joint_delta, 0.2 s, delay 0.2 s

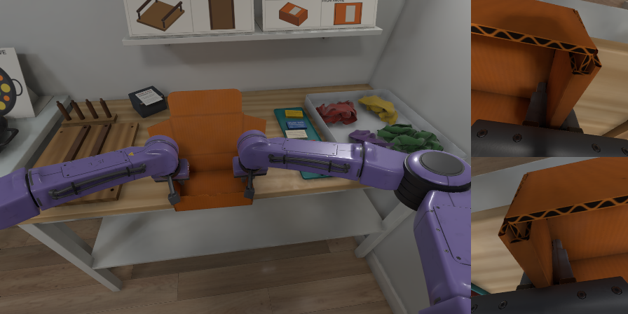R joints 89 33 80 95 -87 -84 92, 581 -102 840, 36 -1 -93, 1 100 0, 13. L joints 93 35 77 96 -87 -80 88, 589 118 847, 39 -1 -92, 2 100 0, 14. Torso joints 686. Base. Head -7 46. Camera 126 -8 1404, 70 -9 -71, -12 -99 0

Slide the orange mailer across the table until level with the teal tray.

R490501495499474516496490 L480488489482479528494496 T499 B500500500 E499500
